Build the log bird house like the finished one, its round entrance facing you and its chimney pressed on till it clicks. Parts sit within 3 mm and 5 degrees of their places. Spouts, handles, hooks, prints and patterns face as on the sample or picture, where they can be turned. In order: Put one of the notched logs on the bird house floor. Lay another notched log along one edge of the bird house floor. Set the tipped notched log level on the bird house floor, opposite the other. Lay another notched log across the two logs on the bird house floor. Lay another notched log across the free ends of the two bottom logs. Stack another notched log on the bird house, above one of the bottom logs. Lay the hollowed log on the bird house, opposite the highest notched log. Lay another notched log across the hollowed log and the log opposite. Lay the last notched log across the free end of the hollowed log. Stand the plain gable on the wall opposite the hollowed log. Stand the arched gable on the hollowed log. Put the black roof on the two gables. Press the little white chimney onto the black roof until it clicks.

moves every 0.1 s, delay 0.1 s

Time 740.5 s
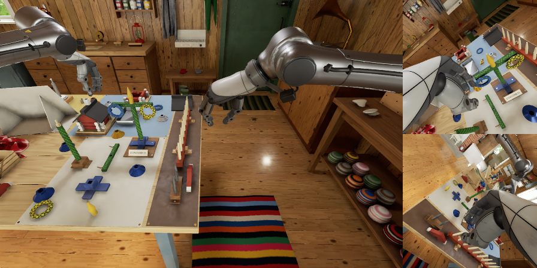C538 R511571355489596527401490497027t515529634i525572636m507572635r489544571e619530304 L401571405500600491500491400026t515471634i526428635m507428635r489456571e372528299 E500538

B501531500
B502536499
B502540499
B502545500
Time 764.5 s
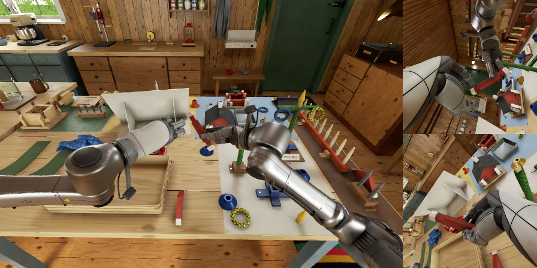C538 R503597370405527517527545585013t516535634i526564636m507564635r489547560e601620290 L478583354517550585418554484033t515474634i526425636m507425635r489456571e363571290 E500538

Rt502520493 L501499499
Rt502520493
Rt502520493
Rt502520493
Rt502520493 L501500499i500502500m500501500
Rt502520493 L501505497497502501500i500501500
Rt502520493 L501513495494504503500t500495499i499503499m499502499r500500499
Rt502520493 L500521494491506505500t500500501i500502500m500501500r499500500
Rt502520493 L500528493488507507500t500498500m500502500r500500501
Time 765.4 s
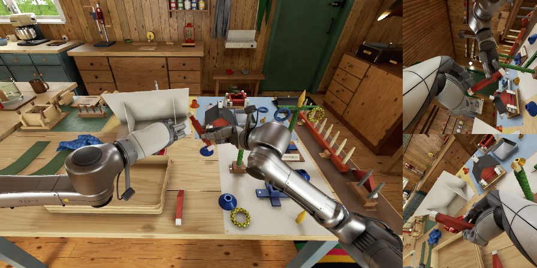C538 R503597370405527517527545585013t516535634i526564636m507564635r489547560e601620290 L479587353519554582416552485031t515473634i526427635m507426635r489456571e363570289 E500538

Rt502520493 L501531492487508507500t500495499i500503499m500503499r500500499
Rt502520493 L502532492486509507500t500499500i499500500m500500501r501500500
Rt502520493 L501532492486509508500t500498500i500501500m500501500
Rt502520493 L501532492486509508500t500492498i499504499m500504499r500500498e505477511
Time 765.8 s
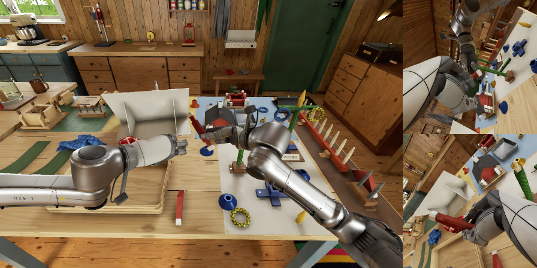C538 R503597370405527517527545585013t516535634i526564636m507564635r489547560e601620290 L479601350521570568409540487024t515469633i525430635m507428634r489456571e362565290 E500538

Rt502520493 L502532492486509507500t500501500i500499500m500501500r499500500e509475515
Rt502520493 L502533492486509507500m500499501e513476519
Rt502520493 L502533492486509508500e516475521
Rt502520493 L502533492486509508500r500500501
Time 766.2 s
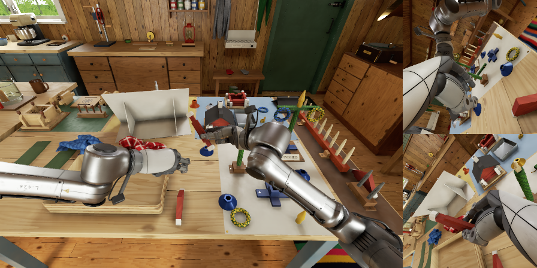C538 R503597370405527517527544585013t516535634i526564636m507564635r489547560e601620290 L479617346520585549404527493024t515469633i525429635m507429635r489457571e365556295 E500538

Rt502520493 L502532493486508507500
Rt502520493 L502532494488507507500
Rt502520493i498488496 L501527495492505505500
Rt502520493 L501521497
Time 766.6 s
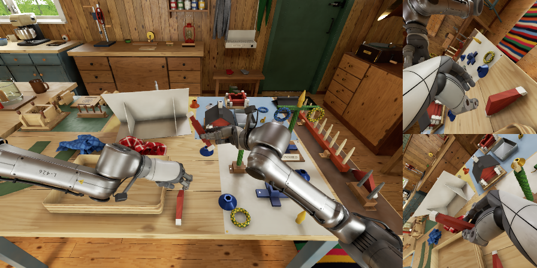C538 R503597370405527517528545585013t516535634i526564636m507564635r489547560e601620290 L480632342515594529401516501027t515471634i525428635m507428636r489457571e374547305 E500538

Rt502520493 L501511498499501501500
Rt502520493 L500503498
Rt502520493 L500499499500500500500
Rt502520493 L500499499
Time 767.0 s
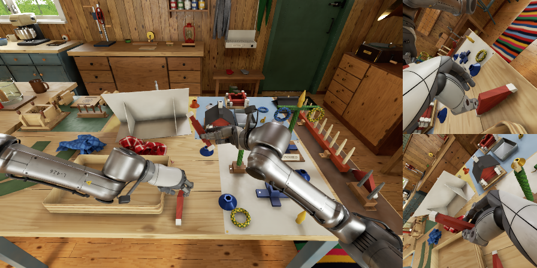C538 R503597370405527517527544585013t516535634i527564636m507564635r489547560e601620290 L480638342514596525401514503027t515471634i525428635m507428636r489457571e377549307 E500538

Rt502520493 L500500499
Rt502520493 L500506499
Rt502520493 L500512500
Rt502520493 L500514500
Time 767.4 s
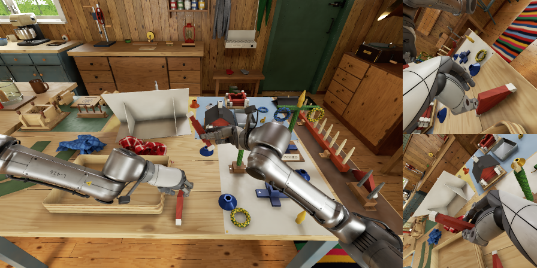C538 R503597370405527517527545585013t516535634i527564636m507564635r489547560e601620290 L480640342514596525401514502027t515471634i525428635m507428636r489457571e377550307 E500538

Rt502520493 L501514499
Rt502520493 L501515499501499500500
Rt502520493 L500515499
Rt502520493 L500513499500500500500
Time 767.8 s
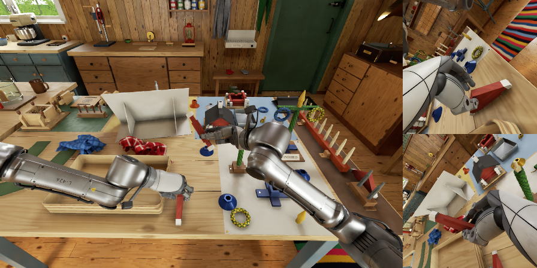C538 R503597370405527517527545585013t516535634i527564636m507564635r489547560e601620290 L480646342514596526401514502027t515471634i525428635m507428636r489457571e377557307 E500538

Rt502520493 L500511499
Rt502520493 L501506498
Rt502520493 L501501499
Rt502520493
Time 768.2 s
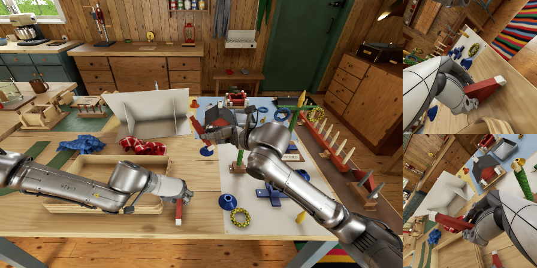C538 R503597370405527517527545585013t516535634i527564636m507564635r489547560e601620290 L480651342514596526401514502027t515471634i525428635m507428636r489457571e377561307 E500538

Rt502520493 Lm500502500
Rt502520493 Lt501496501i500504501m500505500
Rt502520493 Lm500506500
Rt502520493 Li500505500m500506500
Rt502520493 Lt501495500i500506500m500506500
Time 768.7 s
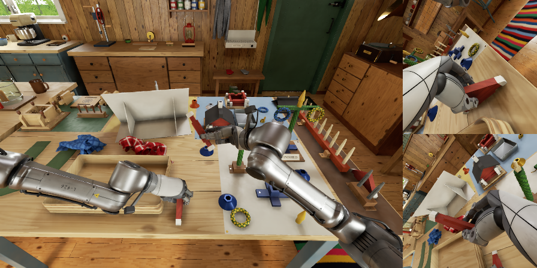C538 R503597370405527517527545585013t516535634i527564636m507564635r489547560e601620290 L480651342514596526401514502021t515468634i525430636m507432636r489457571e377562307 E500538

Rt502520493 Lt501494500i500507500m500503500
Rt502520493 Lt500499499i500506499m500500499
Rt502520493 Lt501495499i500503499m500504499
Rt502520493 Lt501487496i499506498m499508497r500500498
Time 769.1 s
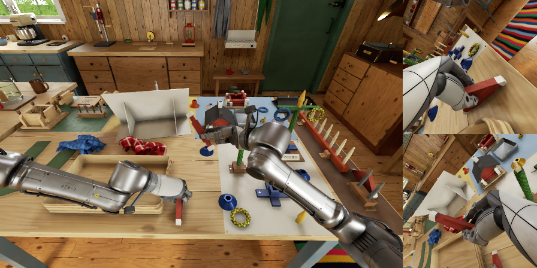C538 R503597370405527517527545585013t516535634i527564636m507564635r489547560e601620290 L480651342514596526401514502015t516467635i526436636m507435636r489457571e377561307 E500538

Rt502520493m499492497 Lt502478493i498509497m499511496r500500497
Rt503520493 Lt503475491i498511496m499512494r500500497
Rt503520493 Lt503476492r500500497
Rt503520493 L500499499t502477492r500500497
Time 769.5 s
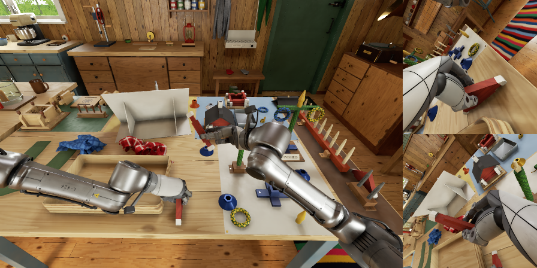C538 R503597370405527517527545585013t516535634i527564636m507564635r489547560e601620290 L480651342514596526401514502013t516465634i525437636m507436636r489457569e377562307 E500538

Rt503520493 Lt502477492r500500497
Rt503520493 Lt502477492m499511495r500499497
R501499499501499500500t503520493 L500498499t502476492r500499497
R503497498502498499500t503520493 L500490499t502476492r500499497
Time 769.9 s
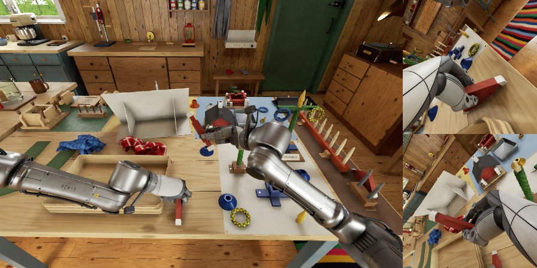C538 R503597370405527517527545585013t516535634i527564636m507564635r489547560e601620290 L480651342514596526401514502013t516466635i526437636m507437636r489456565e377562307 E500538

R506494497503496496500t503520493 L500479499t502476492r500499497
R509491496505493493500t503520493 L500467500500498500500t502477492
R512489495507490491500t503520493 L499457501500495500500t502477492r500499498
R514487495508489491500 L497451502500492500500t502477492r500499499
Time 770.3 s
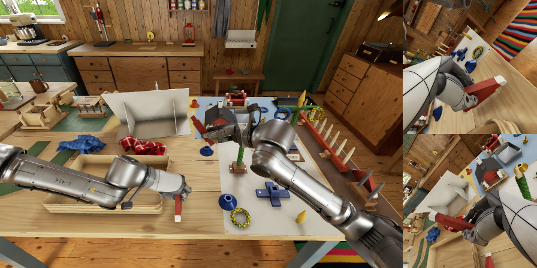C538 R505595369406531512524539589013t516535634i527564636m507564635r489547560e606615291 L479643342514596526401514501013t516465635i526437636m507436636r489455561e376554307 E500538

R514486495508489491500 L496450503500490500500t502476492r500499499
R513486495508489490500 L494451505500488500500t502476492
R513487494508489489500 L494451506500486500500t502477492
R513487494509489489500 L494450506500486500500t502477492
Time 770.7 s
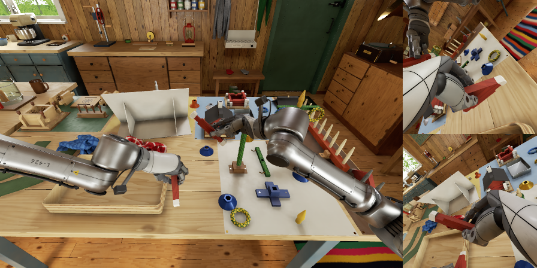C538 R511590367410544501513525596013t516535634i527564636m507564635r489547560e616604293 L477622344510596528402514486013t516465635i526437636m507436636r489454560e373538303 E500538

R513487494509489490500 L494450506500486500500t502477492e500463487
R513486494508489490500 L493450506500485500500t502476492e502461486
R513487495508489490500 L493451506500485501500t502476492
R512487495508489490500 L493451506500485501500t502477492i498511496
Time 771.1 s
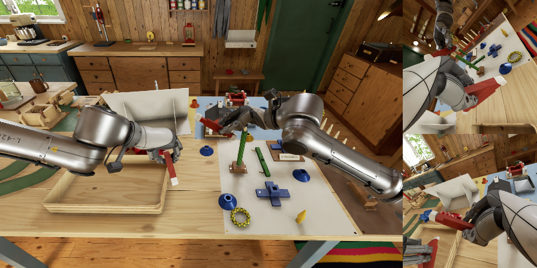C538 R517585364419558494500511599013t516535634i527564636m507564635r489547560e624591293 L474600347504596529408515464013t516465635i526437636m507436636r489454560e372522296 E500538

R512487494508489490500 L494451506501485500500t502477492
R512487494508489490500 L494450506501485500500t502476492
R512487494508489490500 L493451506500486501500t502476492
R512486494508489490500 L493450506500486501500t502476492e510467484
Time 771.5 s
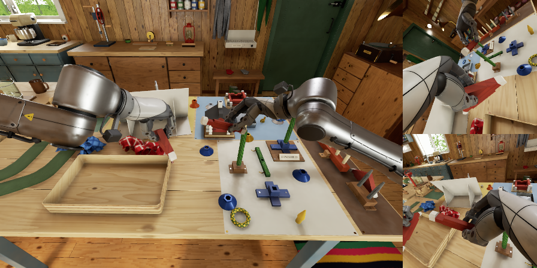C538 R523581362431571489484500599013t516535634i527564636m507564635r489547560e629579293 L471578351497596529418515444013t516465635i526437636m507436636r489454560e373508289 E500538

R512487493508489490500e507474499 L493450506500485500500t502476492e511469485
R512487493508489490500 L493450506500485500500t502476492e512472487
R512487494508489490500 L493451507501485501500t502476492e513474488
R511488494508490490500 L494453507501486501500t501476492e514477490
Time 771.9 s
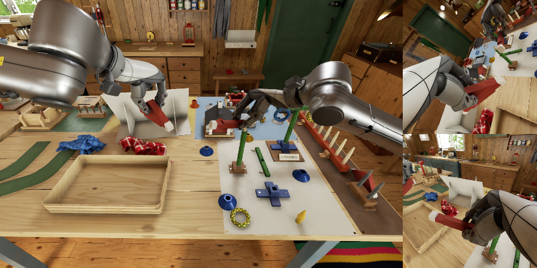C538 R529576360445582488467492594013t516535634i527564636m507564635r489547560e633569292 L467557354491596527433514427013t516465635i526437636m507436636r489454560e376495281 E500538

R510489494507491491500 L495456506500487501500t501476492e514480492
R508491495505492493500 L495466504500490501500t501476492e512485495
R505494496503495495500 L497477503501493500500t501476492e508490498
R502496498502498497500 L498488502t501476492
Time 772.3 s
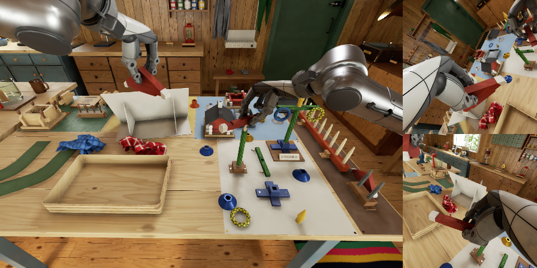C538 R534572358458590490453487587013t516535634i527564636m507564635r489547560e635562291 L464539357485596525448514416013t516465635i526437636m507436636r489454560e381486276 E500538

Lt501476492
Lt501476492m500510496
Lt501476492
Lt501476492
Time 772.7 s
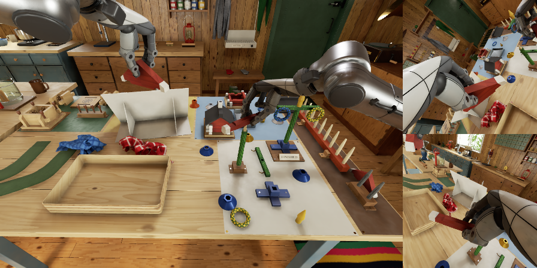C538 R535571357460591491451487586013t516535634i527564636m507564635r489547560e635561291 L464536357485596525450514415013t516465635i526437636m507436636r489454560e382485276 E500538

L500499498t501477491m499511495
Lt501477491
L499499498t501477491
Lt501477492
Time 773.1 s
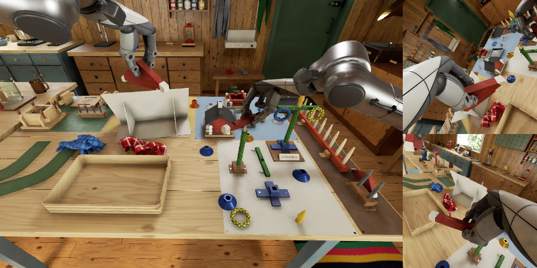C538 R535571357460591491451487586013t516535634i527564636m507564635r489547560e635561291 L464536357485596525450514415013t516465634i526437636m507436636r489454560e382485276 E500538

Lt501477492
Lt501477492
Lt501477492
Lt501477492 B500499500
Lt501477492 B500495500
Lt501477492 B500489500
